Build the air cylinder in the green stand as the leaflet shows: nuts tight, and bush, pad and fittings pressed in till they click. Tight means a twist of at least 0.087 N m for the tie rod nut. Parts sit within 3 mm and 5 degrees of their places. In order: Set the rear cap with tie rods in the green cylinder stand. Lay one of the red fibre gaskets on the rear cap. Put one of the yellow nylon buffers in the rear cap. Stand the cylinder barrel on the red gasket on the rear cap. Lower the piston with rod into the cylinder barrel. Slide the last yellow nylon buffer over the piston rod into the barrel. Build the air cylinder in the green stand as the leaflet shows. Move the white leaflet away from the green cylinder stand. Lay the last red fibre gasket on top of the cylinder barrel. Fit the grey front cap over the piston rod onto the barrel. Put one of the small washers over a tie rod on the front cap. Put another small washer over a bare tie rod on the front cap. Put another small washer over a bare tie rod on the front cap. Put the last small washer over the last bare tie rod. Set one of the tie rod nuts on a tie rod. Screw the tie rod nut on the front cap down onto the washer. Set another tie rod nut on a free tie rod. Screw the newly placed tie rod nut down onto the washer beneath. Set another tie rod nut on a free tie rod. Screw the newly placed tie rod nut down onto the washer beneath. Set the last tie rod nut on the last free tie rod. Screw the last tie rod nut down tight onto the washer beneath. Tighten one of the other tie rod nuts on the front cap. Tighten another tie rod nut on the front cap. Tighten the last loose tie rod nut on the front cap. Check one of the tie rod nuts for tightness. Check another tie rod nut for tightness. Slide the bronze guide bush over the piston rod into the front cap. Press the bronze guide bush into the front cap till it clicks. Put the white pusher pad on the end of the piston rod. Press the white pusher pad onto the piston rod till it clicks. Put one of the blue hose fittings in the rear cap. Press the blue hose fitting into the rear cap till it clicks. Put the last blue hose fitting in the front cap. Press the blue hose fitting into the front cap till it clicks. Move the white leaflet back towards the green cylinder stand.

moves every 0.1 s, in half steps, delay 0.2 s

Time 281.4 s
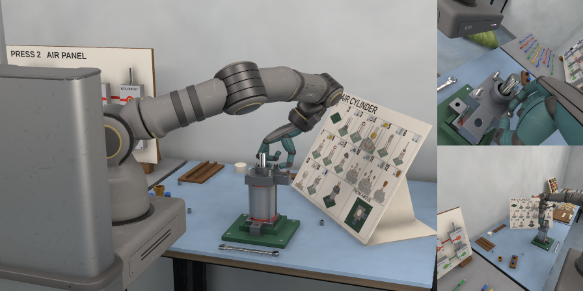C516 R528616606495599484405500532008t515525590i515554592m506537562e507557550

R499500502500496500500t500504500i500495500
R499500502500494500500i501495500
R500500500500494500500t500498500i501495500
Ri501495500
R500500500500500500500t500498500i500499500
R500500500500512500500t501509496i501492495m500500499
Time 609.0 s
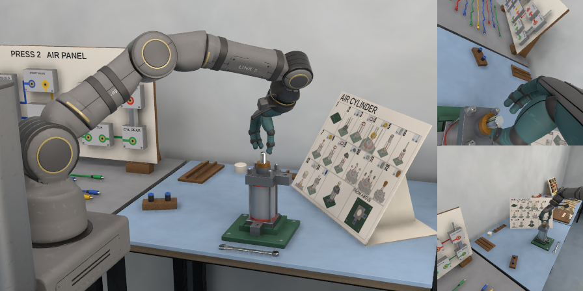C516 R521600603500600499451500587035t512515605i518563605m503562605e464542554

R500454500
R500476500
hold
hold
hold
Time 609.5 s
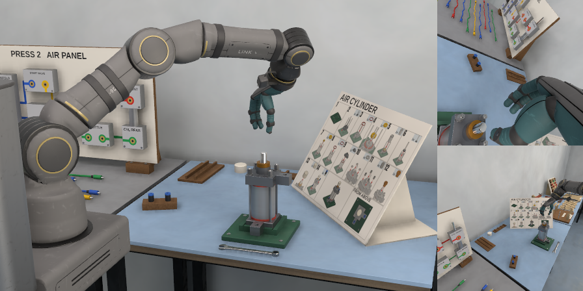C516 R521589603500600499451501587035t512515605i518563605m503562605e464540553

B501499500
B504494500
B510484500
B518471501
B526460501
B532452501
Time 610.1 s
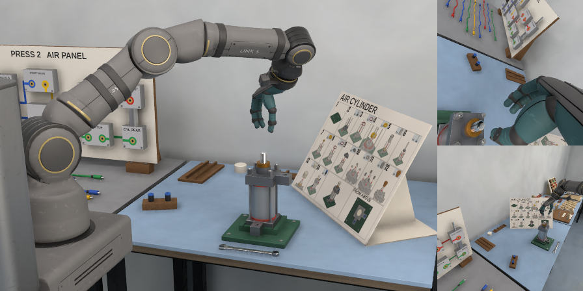C516 R523589603500600499451501587035t512516605i518563605m503562605e467540553

B536447501
B537444501
B536445501
R500500500 B534448501
B530455501
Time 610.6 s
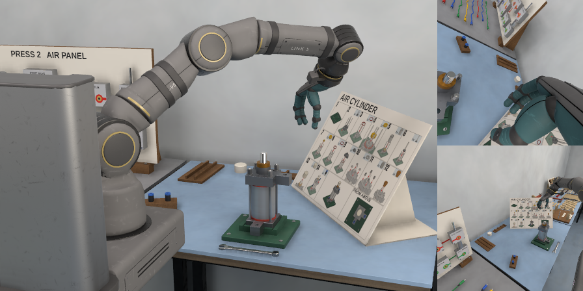C516 R550589610500600499451500587035t512516605i518563605m503562605e494540560

B524464501
B516476501
B508488501
B509497500
B521501500
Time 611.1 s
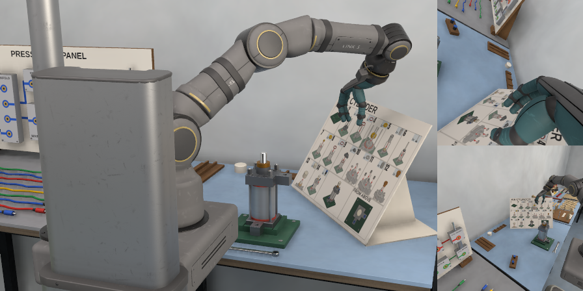C516 R575590616500600499450500587035t512516605i518563605m503562605e518540566

B537501500
B547500500
B547499500
B536500500
B518500500
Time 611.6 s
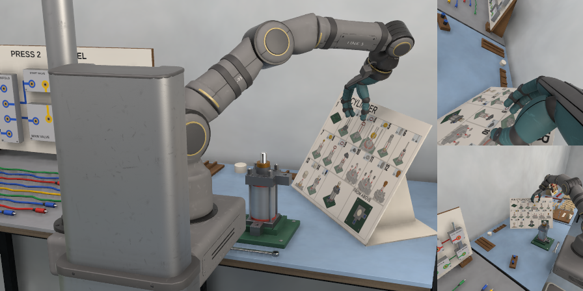C516 R579589628500600499450500587035t512516605i518563605m503562605e523540578

hold
hold
hold
hold
hold
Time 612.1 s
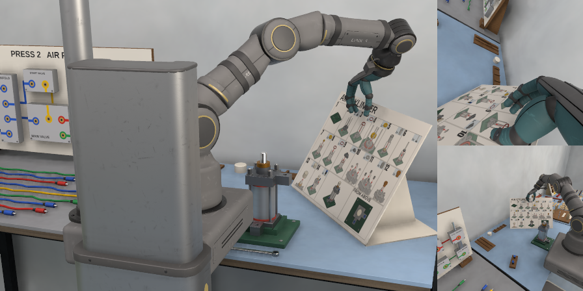C516 R582589636500600499450500587035t512516605i518563605m503562605e526540586

hold
R488494512500502500500t500498500i500502500m500503500
R474490530500506500500t500493500i500507500m500508500
R446496560500514500500t500492500i500508500m500509500
R424508585500520500500
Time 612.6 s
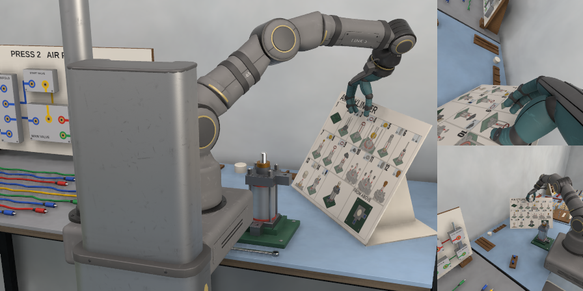C516 R582589637500600499450500587035t512515605i518563605m503563605e526540587

R404524607500524500500
R394534615500526500500
R390542618500526500500i500501500
R390546618500526500500
R392550619500526500500
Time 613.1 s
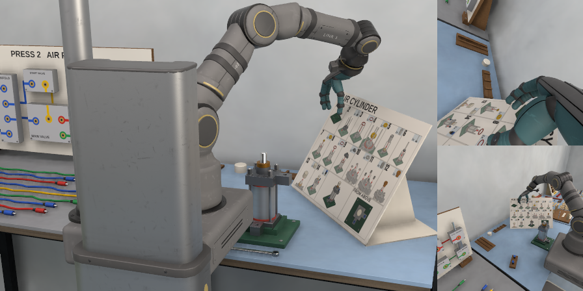C516 R566592655500600499463501593051t512508605i518571605m503572605e514532591

R395554618501526498500
R396560616503526499500e447520551
R396562614503526499500
R397568613502526501500
R400572612500524500500
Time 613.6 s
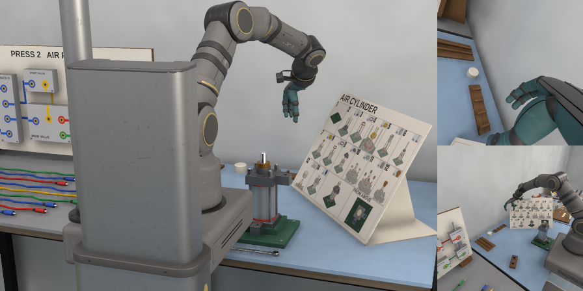C516 R543603680500600499482501598052t512507605i518572605m503572605e502531599

R403580609500524500500
R407588606501524498500
R416596594503522499500
R426602581503518499500
R450594555502512501500
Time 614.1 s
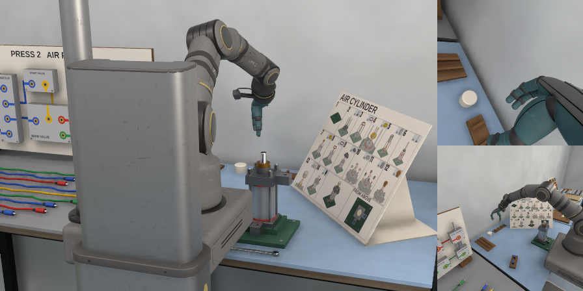C516 R523617701500600499499501600052t512507605i518572605m503572605e491544613

R471578533
R490546513
hold
R503504499
hold
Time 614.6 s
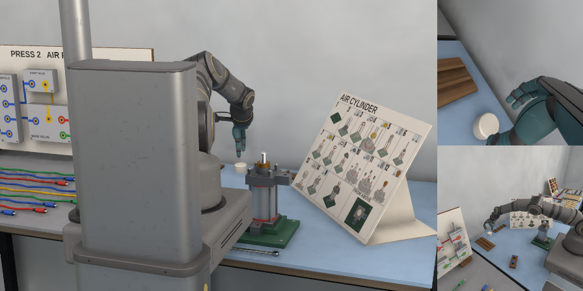C516 R510637716500600499509501600052t512507605i518572605m503572605e486562621

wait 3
R503498499
hold
hold
R503518499
R504536500
R504550500
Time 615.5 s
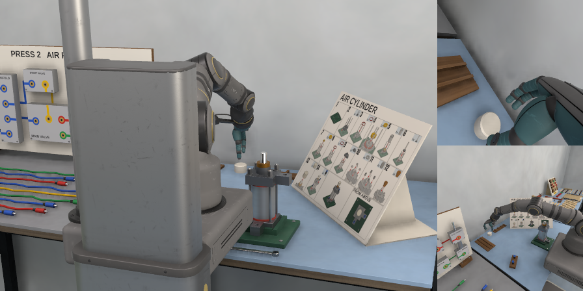C516 R510638716500600500509500600052t512507605i518572605m503572605e486562621

R504548500
R503540499501502498500
R503530499
R500518500
hold
